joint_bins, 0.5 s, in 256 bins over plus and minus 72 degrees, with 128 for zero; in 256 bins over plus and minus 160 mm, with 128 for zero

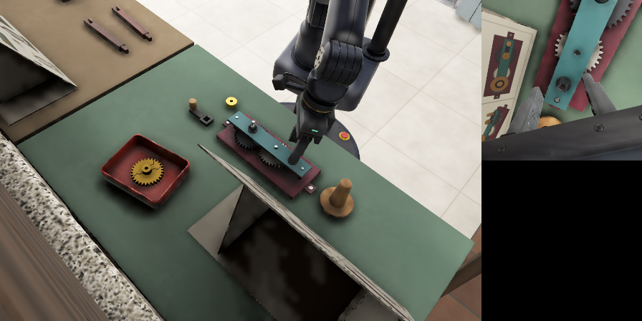R joints -18 28 88 -12 56 -88, 513 107 94, 19 -12 -98, -91 -39 -13, 53. Torso joints 417. Base. Camera 1043 220 761, -53 -24 -81, -48 87 6

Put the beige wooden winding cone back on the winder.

118 127 127 119 122 108 123 128 128 128 128
